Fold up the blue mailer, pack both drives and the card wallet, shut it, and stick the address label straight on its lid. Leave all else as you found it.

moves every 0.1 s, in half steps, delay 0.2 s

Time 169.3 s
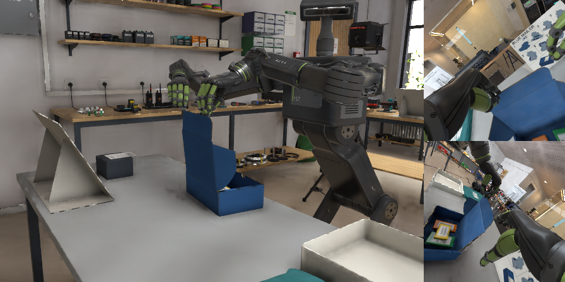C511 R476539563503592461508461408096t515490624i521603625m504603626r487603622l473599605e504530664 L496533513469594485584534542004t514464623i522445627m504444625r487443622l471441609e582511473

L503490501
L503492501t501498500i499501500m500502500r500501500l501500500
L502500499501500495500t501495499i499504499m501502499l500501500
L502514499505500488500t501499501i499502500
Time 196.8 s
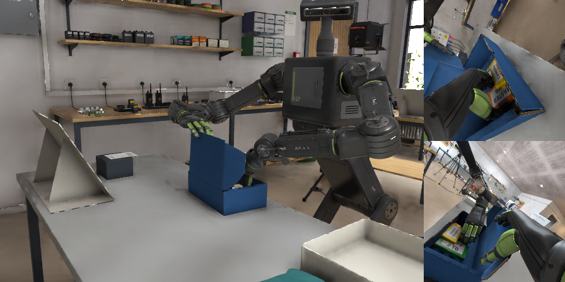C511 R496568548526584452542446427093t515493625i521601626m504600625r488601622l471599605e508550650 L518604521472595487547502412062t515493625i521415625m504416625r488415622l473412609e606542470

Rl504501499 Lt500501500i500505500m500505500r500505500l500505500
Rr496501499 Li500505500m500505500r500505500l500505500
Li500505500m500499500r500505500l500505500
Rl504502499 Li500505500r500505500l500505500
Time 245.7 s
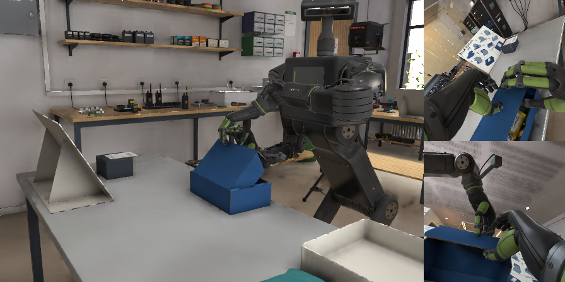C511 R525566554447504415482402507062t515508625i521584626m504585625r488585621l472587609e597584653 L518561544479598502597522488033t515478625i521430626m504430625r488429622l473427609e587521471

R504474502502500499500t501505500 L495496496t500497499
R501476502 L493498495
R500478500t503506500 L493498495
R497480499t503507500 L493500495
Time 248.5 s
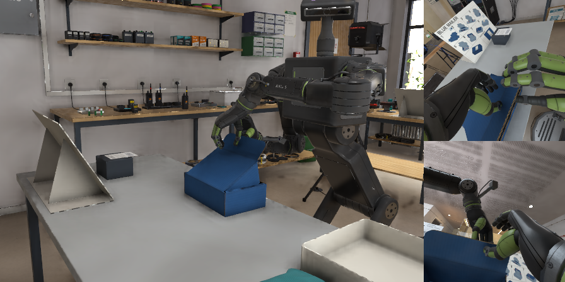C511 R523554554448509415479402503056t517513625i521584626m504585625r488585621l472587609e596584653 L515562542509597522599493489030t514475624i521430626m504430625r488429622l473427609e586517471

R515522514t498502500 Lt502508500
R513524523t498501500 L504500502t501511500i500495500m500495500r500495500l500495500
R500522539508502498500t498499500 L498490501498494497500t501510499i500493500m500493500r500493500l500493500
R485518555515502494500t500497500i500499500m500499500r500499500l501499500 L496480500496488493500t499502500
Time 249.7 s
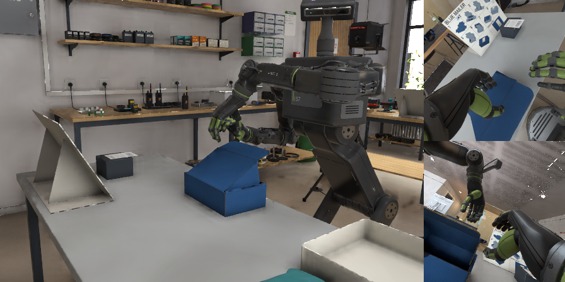C511 R514566574448542425466410473058t514511624i521583626m504584625r488584621l473586609e593577675 L514555543516597518598482507058t515489625i521416626m504416626r487416622l473413609e579511476

R458516515534506487500t501506500i500497500m500499500 L501498502495488491500
R459514509532504484500t500501500i501500500m499500500 L501498502495488491500
R460512495530502480500i500499500m500498500 L500500500496486493500
R461512483530500476500 L500500500496486493500
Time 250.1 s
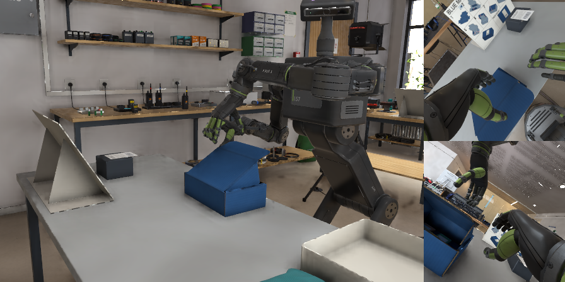C511 R504571578451565442455424452056t515512624i521583626m504584625r488583621l473585609e579577678 L514556543521596517595476518081t515501625i521405626m504405626r487404622l472405607e575509478

R462510478529500474500 L500498500495488491500
R464510477527500475500 L498498501495488491500
R464510477528500477500 L501498502495486491500
R465510479530500476500 L501498502495486491500
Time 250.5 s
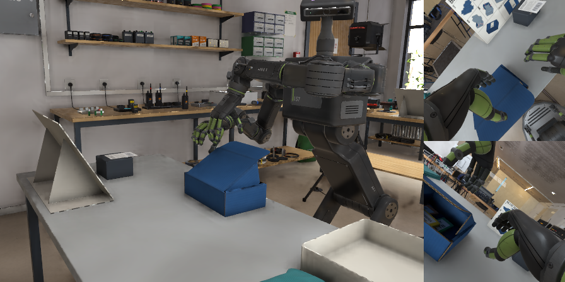C511 R496575576464584459444446438055t515512624i521582626m504582625r488582621l473585609e557577674 L513556543525595516591471528081t515501625i521405626m504405626r487404622l472405607e572507481

R464510477529500474500 L502500503495488491500
R463512475526498476500t500501500r500499500l500498500 L501500502496488493500
R464514461519486485500t501506500i500497500m500498500 L502498499498492497500
R465518446512474493500t500501500i500499500m500499500 L502498499499498498500
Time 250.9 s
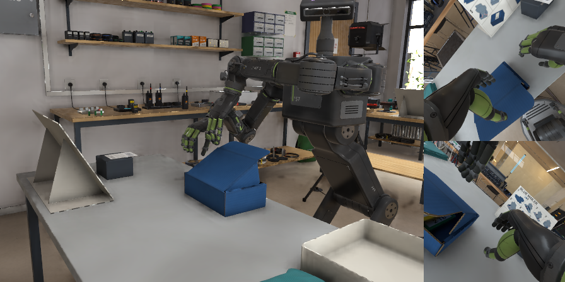C511 R488579573481596479436472429055t515512624i521582626m504582625r488582621l473585609e537574662 L513556544530594515586466538081t515501625i521405626m504405626r487404622l472405607e568506485

R465520439507466496500
R466522437505464497500
R465522435504462500500
R468524436503462501500
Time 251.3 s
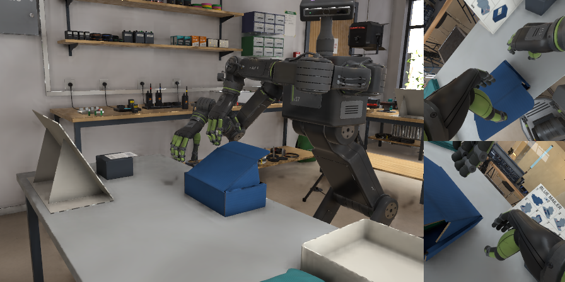C511 R479583563493599488447486416051t515514624i521580626m504581625r488582621l473583609e525569651 L513556544532594515584465542081t515501625i521405626m504405626r487404622l472405607e567506486

R484522444498464501500
R503522457492464502500
R516524468490464503500
R520524475490466503500
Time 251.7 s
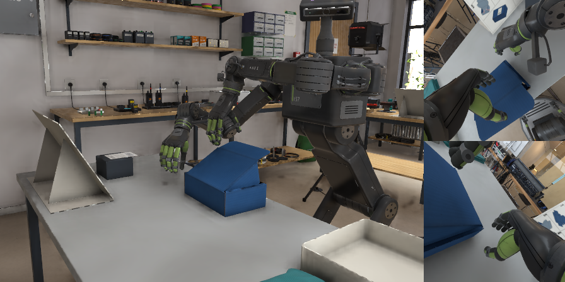C511 R473589550498599490473489404052t515513624i521581626m504581625r488582621l473583609e518563639 L513556544532594515584465542081t515501625i521405626m504405626r487404622l472405607e567506486

R525526479492476502500
R527530487494486501500
R519520494496492500500
hold
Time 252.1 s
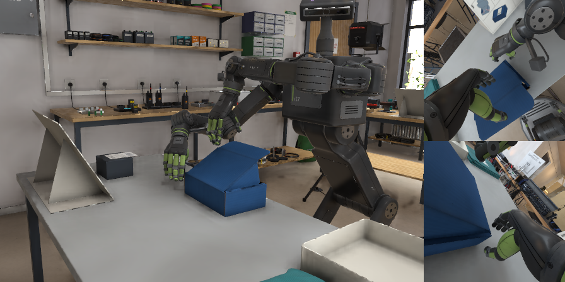C511 R477594543500599483497483402052t515513624i521581626m504581625r488582621l473583609e518564635 L513556544532594515584465542081t515501625i521405626m504405626r487404622l472405607e567505486

R503498501500500500500
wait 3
R502496499 L504498500
R503496498
L503498498
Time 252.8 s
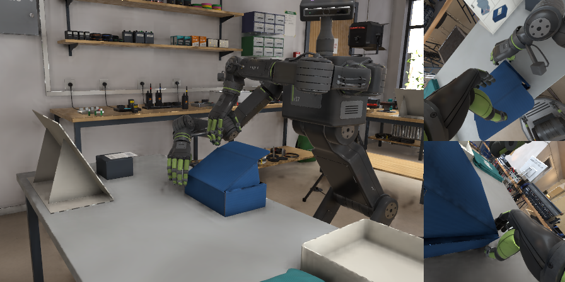C511 R479597542500598481500481402052t515513624i521581626m504581625r488582621l473583609e519565635 L513556544532594515584465542081t515501625i521405626m504405626r487404622l472405607e567506486

hold
L503498501
hold
R505494504 L515492514501498497500
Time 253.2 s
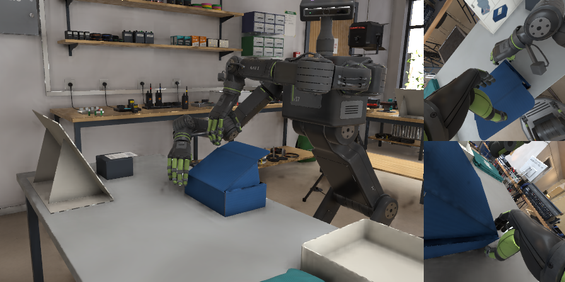C511 R479597542500598481500481402052t515513624i521581626m504581625r488582621l473583609e519565635 L513556543532594515584465542081t515501625i521405626m504405626r487404622l472405607e567506486

R511492507 L536478539503494494500e489486513
R512492509 L552470558505492493500e487480517
L556468565506490490500e482484522
L555480560506492490500e482494522
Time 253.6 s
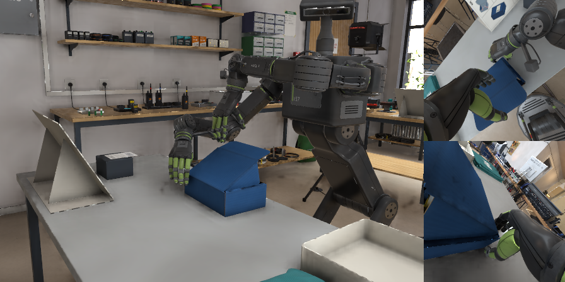C511 R481596543500598481500481402052t515513624i521581626m504581625r488582621l473583609e520565636 L518553549534592518581462543081t515501625i521405626m504405626r487404622l472405607e566504487

L552500551503494494500e484500521
R502498499 L552516546503496494500e487508514
L552518546504496495500
L551518545502496496500
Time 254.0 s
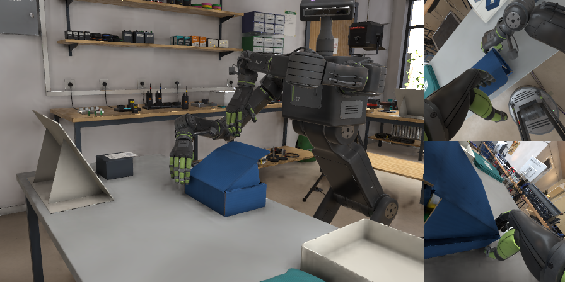C511 R481596543500598481500481402052t515513624i521581626m504581625r488582621l473583609e520566637 L530551562538590523577456547081t515501625i521405626m504405626r487404622l472405607e563502492

L547520542502496496500
L537526532502498496500
L518534515
L502532499
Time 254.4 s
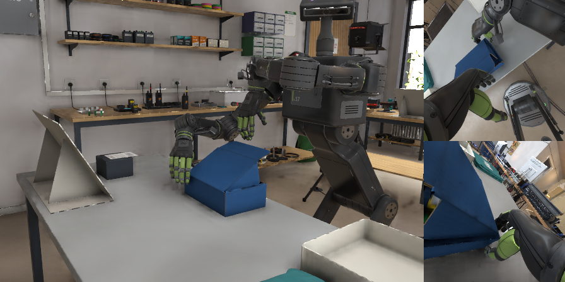C511 R481596543500598481500481402052t515513624i521581626m504581625r488582621l473583609e520566637 L540556571540588526574453548081t515501625i521405626m504405626r487404622l472405607e560505496

L490522490
L486514487
L488514491498500501500
L489516493498500504500
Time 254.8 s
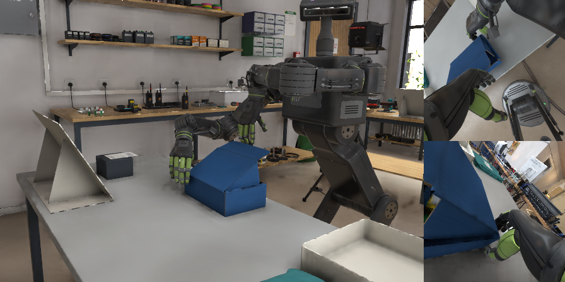C511 R481596543500598481500481402052t515513624i521581626m504581625r488582621l473583609e520566637 L539562571540588526574452548081t515501625i521405626m504405626r487404622l472405607e559509496

L491518492497500506500
L490518490497500506500
L491518492496500505500m499497500
Ri501499500 L493514492m499496499
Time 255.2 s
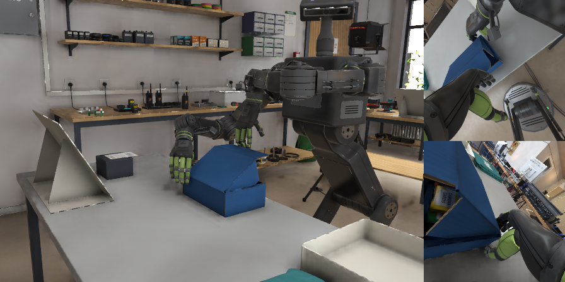C511 R481596543500598481500481402052t515513624i521581626m504581625r488582621l473583609e520566637 L537566569538589524575455548080t515501625i521405626m504407626r487404622l472405607e559510496

hold
Ri501498500 Lm500496499
hold
hold
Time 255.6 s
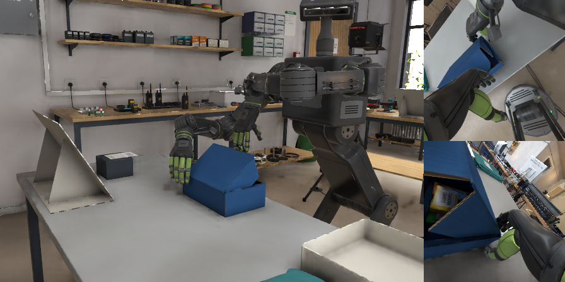C511 R481596543500598481500481402053t515513624i521581626m504581625r488582621l473583609e520566637 L535569568537590523576457549081t515501625i521405626m504405625r487404622l472405607e559512496

L495506496499496505500
L491514492496494509500
L490518490495496507500
Ri500498499 L490516490494498506500
L490516490496498505500
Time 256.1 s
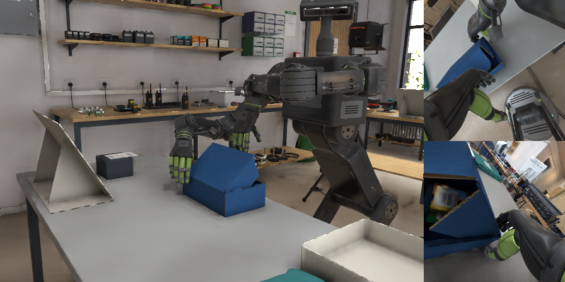C511 R481596543500598481500481402052t515513624i521581626m504581625r488582621l473583609e520566637 L534571567533592523576460551081t515501625i521405626m504405625r487404622l472405607e560512496

L488516491497498506500
L487518489497500506500m499497500
L491514492
Ri500498501 L503498501
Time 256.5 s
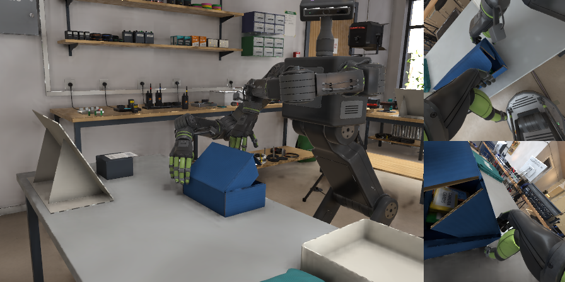C511 R481596543500598481500481402052t515513624i521580625m504581625r488582621l473583609e520566637 L531575565529594520577465554081t515501625i521405626m504405625r487404622l472405607e559514496

L518480511502500496500
L525472516504500495500
L526470517504500495500m500499500
Re500500500 L524462514e498478504
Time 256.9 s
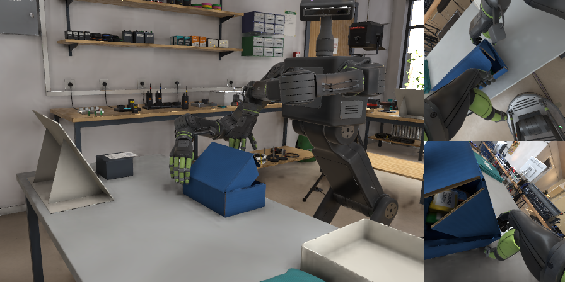C511 R481596543500598481500481402052t515513624i521580625m504581625r488582621l473583609e520566637 L531575565529594520577465554082t515501625i521405626m503403625r487404622l472405607e559514496

L517450509m501500500e497468502
Ri501499500 L507434500498504504500m501501500e502456499
Re501504495 L497424490495506507500
L484434477493506511500m500502500
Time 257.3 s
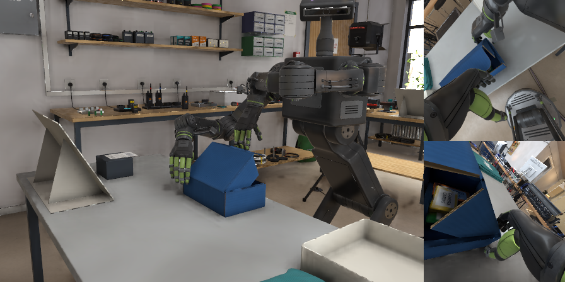C511 R481596543500598481500481402052t515513624i521580626m504581625r488582621l473583609e520565637 L535567568531593521576463553082t515501625i521405626m504403625r487404622l472405607e559509497

L469452462492506514500
Ri499501500 L455484445492506514500
L443500436490506515500i500499500r500501500l500499500
L445512437490506515500t500493501i500503500m500502500
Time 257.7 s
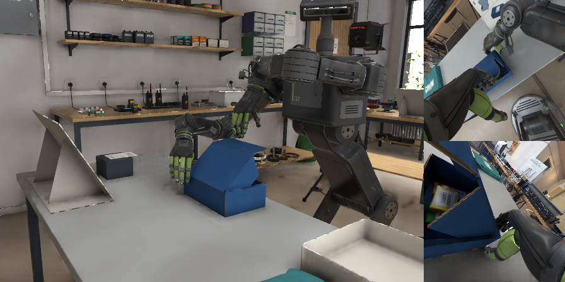C511 R481596544500598481500481402052t515513624i522579626m504581625r488582621l473583609e520566636 L531553563524596515581472551082t515501625i521405626m504404625r487404622l472405607e561499495

L451518443492506514500t500501500i500499500m500501500
L460532454494506513500t500491501i500504501m500503500
L468538465494504513500t500503499i500499500m500501500
L485526481495502507500t500493500i500504500m500502500
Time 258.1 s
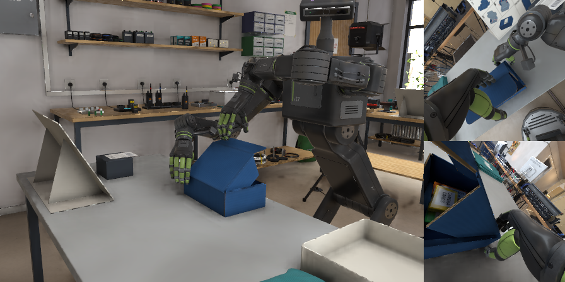C511 R481596543500598481500481402052t515513624i521580626m504581625r488582621l473583609e520566636 L519556550514599508586484549077t515498625i521406626m504406625r487405622l472404607e566501488

L497508495t501486500i500508500m500504500l500501500
Lt500503499i500499499m500499500
Lt500509499
Lt499513499
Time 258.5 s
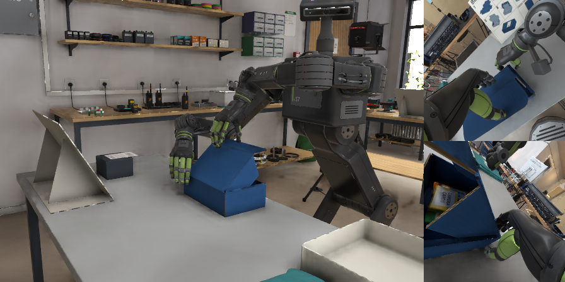C511 R481596543500598481500481402052t515513624i521580626m504581625r488582621l473583609e520566636 L514561545509599504588490547068t515493625i521410626m504408625r488405622l472404607e567504486

Lt500505500i500498500
Lt500502500i500498500m500498500r500499500l500498500
L499508498506500490500
L496522498513502479500t500499500i500501500m500501500r500501500l500500501
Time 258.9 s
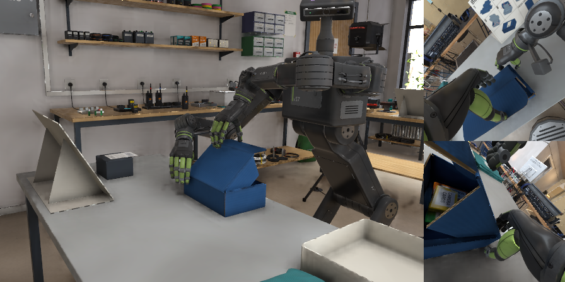C511 R481596543500598481500481402052t515513624i521580626m504581625r488582621l473583609e520566636 L514561545509600504588490547080t515502624i521406625m504406625r488405622l472405607e567504486

L498528497510502485500t500496500i500503500
L503526498500502500500t500489501i500506501m500504500r500503500l500503501
L508522502491502517500t501478501i500511501m500506500
L510518506486502529500t501470498i500516500m500509499r500504500l500502501e498504501
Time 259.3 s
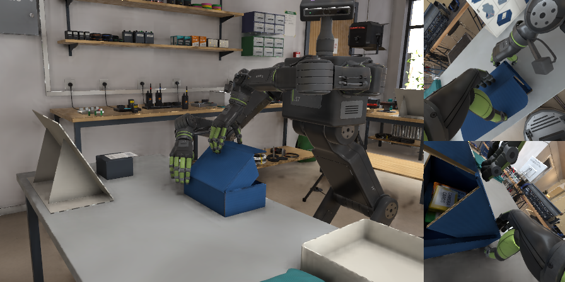C511 R481596543500598481500481402052t515513624i521580626m504581625r488582621l473583609e520566636 L513565544519598510586478546080t515502624i521407625m504406625r488406622l472405607e567507486

L509516504485500530500t502464494i500519499m500511499e497502502
L505514501485502527500t499510499i500496499m500501500r500505500l499502500
L504514500486502524500t499524500
L502514499488502523500t498522501i500497500m500503501r500511500l500504501
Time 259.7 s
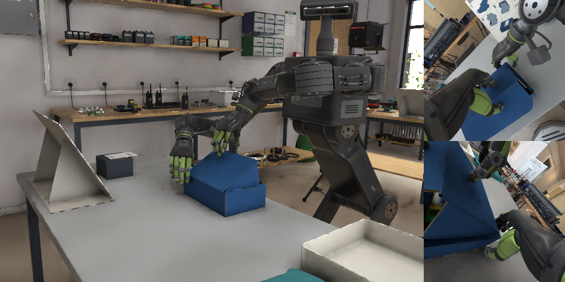C511 R481596543500598481500481402052t515513624i521580626m504581625r488582621l473583609e520566636 L514570545502600501589497546038t516473624i521424626m504416625r488409622l473409609e567508486

L503512501488504523500t499516499i500499500m500501500r500503500l500502500
L504508500488504523500t500505499i500502500m500502500r500502500l500503500
L504504500489504525500t500496500i500502500m500503500r500502500l500505500
L504504500489504525500t500488501i500505500m500505500r500505500l500505500e494508506
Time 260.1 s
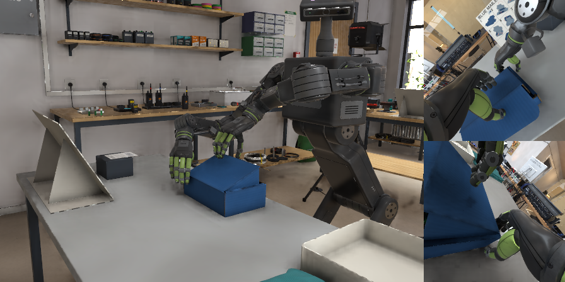C511 R481596543500598481500481402052t515513624i521580626m504581625r488582621l473583609e520566636 L514573544484598492589517543062t515495624i521419625m504418625r488418622l473413609e566511487

L502504499490504522500t500486501m500505500r500505500l500505500
L499502498492506518500t500492501i500503500m500502500r500505500l500505500
L500502496493506516500t501481498i500510499m500505499l500503500
L500500496493506516500t502469494i500517497m500509498r500504500l500503500
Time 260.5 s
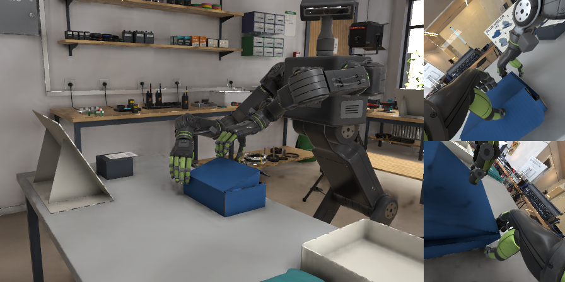C511 R481596543500598481500481402052t515513624i521580626m504581625r488582621l473583609e520566636 L514574544467593485585536538054t515491624i521422625m504421625r488421622l473419609e565514489

L501500497492506518500t503466491i500519495m500512497
L503500501493508520500t499506501i500495501m500500501e495504507
L504498500495506515500
Lt498522506
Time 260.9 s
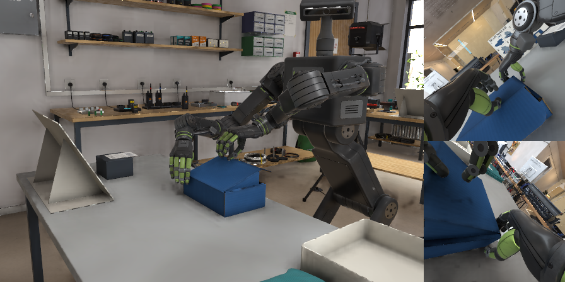C511 R481596543500598481500481402052t515513624i521580626m504581625r488582621l473583609e520566636 L513574543455587482581549532012t517462620i521438623m504430623r488426622l473423609e565516489

Lt499514503
Lt499511501
hold
hold
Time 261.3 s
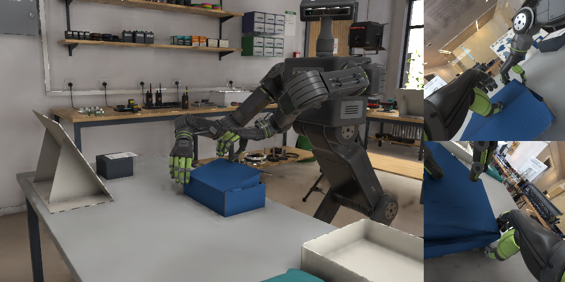C511 R481596543500598481500481402052t515513624i521580626m504581625r488582621l473583609e520566636 L513573543449584481579555528037t515479624i521427625m504426625r488426622l473423609e564515490

L502482503502498496500t500507500i500497500m500497500r500497500l500498500
L501466506503496494500t500511500i500493500m500493500r500493500l500494500
L500458504504494491500t501505500
L501460506506492490500i500493500m500494500r500493499l500494500
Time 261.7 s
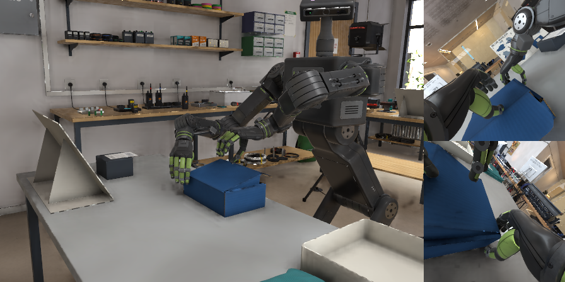C511 R481596543500598481500481402052t515513624i521580626m504581625r488582621l473583609e520566636 L513572543450585482579553529044t514485625i521426625m504426625r488426622l473423609e564515490

L503466505504492491500t500508500i500487500m500487500r500487499l500490499
L505474509504494491500t500508500i500488500r500488500e494482506
L504484511506494490500
L505490513506492490500l500497499
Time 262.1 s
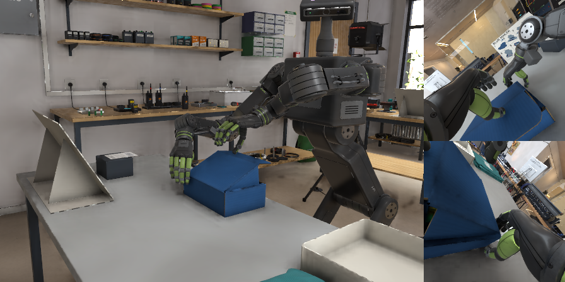C511 R481596543500598481500481402052t515513624i521580626m504581625r488582621l473583609e520566636 L513565545457589482581546535062t515492625i521416626m504416625r488415621l473413609e564511489

L508494514504492491500
L508494514504494491500
L508494514506494490500
L508494514506494490500t500506500i500494500m500493500r500494500l500494498
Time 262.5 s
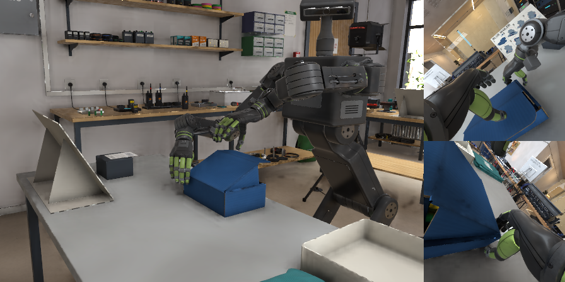C511 R481596543500598481500481402052t515513624i521580626m504581625r488582621l473583609e520566636 L514562547465592484582539541076t515499625i521408625m504408625r488407622l473407608e562509492

L508496514504494491500t500511499i500491500m500488500r500490500l499490495
L507498512504494491500r500490500
L508500509505494493500i500494499
L507504508503494494500
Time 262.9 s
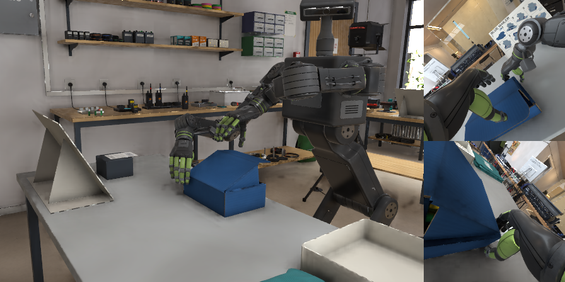C511 R481596543500598481500481402052t515513624i521580626m504581625r488582621l473583609e520566636 L516562550473595486583531546088t515505624i521402625m504401626r487401622l473402606e560510494

L507506508503496494500
L508506509503496494500
L508506509503496494500
L507506508503496494500e495500507
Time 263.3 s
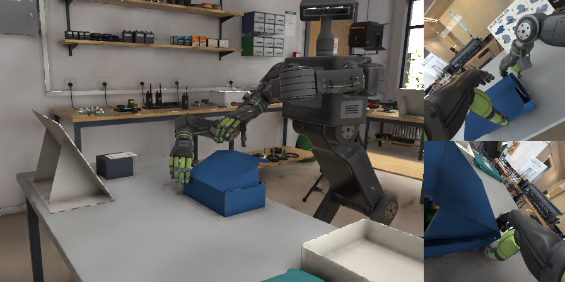C511 R481596543500598481500481402052t515513624i521580626m504581625r488582621l473583609e520566636 L517563552479597488583524551096t515510623i521396625m504396625r487396622l472399604e559512496

L507506508503494494500e494494506
L507506508503494494500e495496507
Le498496504
hold
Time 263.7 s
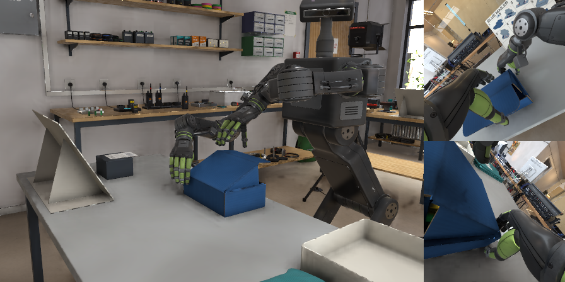C511 R481596543500598481500481402052t515513624i521580626m504581625r488582621l473583609e520567636 L518565554485598490582519554096t515510624i521396625m504396625r487396622l472399604e558512498

hold
hold
L504498500
hold
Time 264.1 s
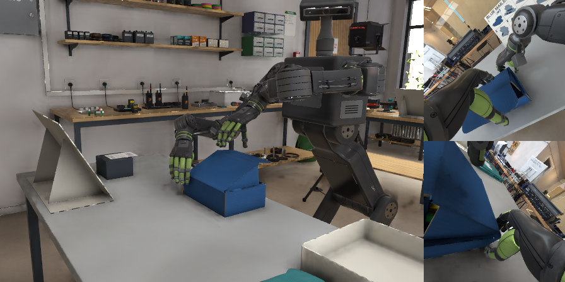C511 R481596543500598481500481402052t515513624i521580626m504581625r488582621l473583609e520566636 L519566555486599490582517555096t515510624i521396625m504396625r487396622l472399604e558512499

L504512500499500505500
L505534501492500514500
L506546503488500516500
L504542502491500512500e491522517
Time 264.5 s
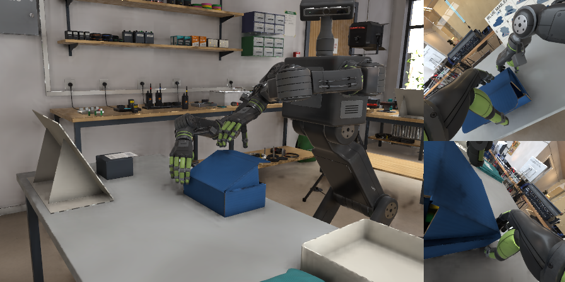C511 R481596543500598481500481402052t515513624i521580626m504581625r488582621l473583609e520566636 L519567555485598490581518555096t515510624i521396625m504396625r487396622l472399604e558513499

L500532500493500508500e494514513
L495524496497500506500e499512505
L493520492497500506500e499506503
L491518489495500507500e499506503
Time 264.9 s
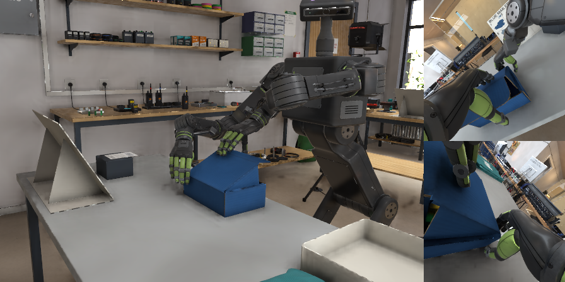C511 R481596543500598481500481402052t515513624i521580626m504581625r488582621l473583609e520566636 L519576555476595483579530554096t515510624i521396625m504396625r487396622l472399604e556518503

L490514490493500511500i500502501m500502500l500498499
L488514491490500515500
L487506489493500511500t500498501i500503501m500503500r500501500l500499500
L486494487500500500500t500496501i500503501
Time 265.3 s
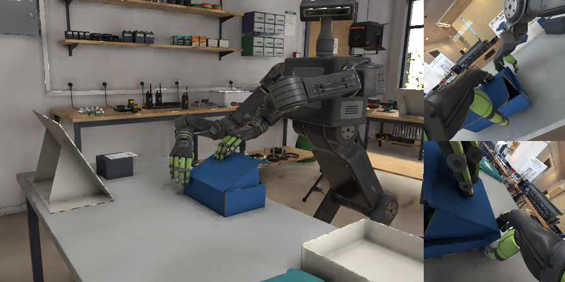C511 R481596543500598481500481402052t515513624i521580626m504581625r488582621l473583609e520566636 L516580553469593479577537552096t515511623i521395624m504395625r487396622l472399604e555519505

Ri501499500 L485484486505500493500t500493502i500504501m500504501r500502500l500501501
Ri502498500 L484482484507500489500r500503500l500501501
Ri502497500 L482486485509500488500t500489504i500506502r500500499l500504502
Ri502496500 L481488483510498485500t500490503
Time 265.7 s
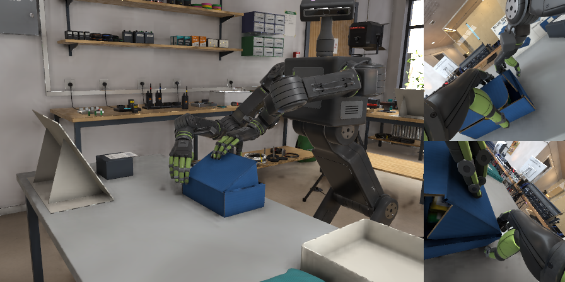C511 R480596543500598481500481402053t515513624i520583626m504581625r488582621l473583609e520566636 L513579551466591477576541551096t515515622i521396625m504396624r487397622l472398604e555518504

L485492486509498488500r500502500
Ri502495499 L493498492507500492500t500494502m500505501r500504501
Li500506502m500505501r500503501
Ri502495499 Lm500505501
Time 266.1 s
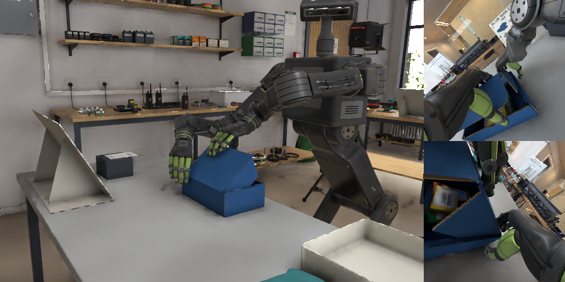C511 R480596543500598481499481402053t515513624i520583626m504581625r488582621l473583609e520566636 L510575549473594481578533553096t515511623i521396625m504396625r487397621l472402606e557515500

L501504497r500501500
Ri502495500 L497506495502498496500
L493510492500498500500e501498497
L490512490500498500500
